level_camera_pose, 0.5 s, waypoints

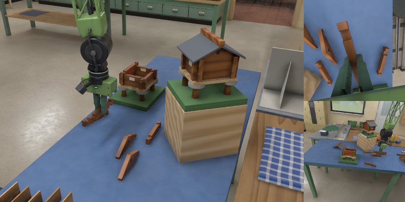R -166 564 908, -1 100 0, -93 -1 37, 13. Base. Camera 676, 1 49 87, 100 -2 0
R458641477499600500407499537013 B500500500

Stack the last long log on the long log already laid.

R486628517500600500408500539000
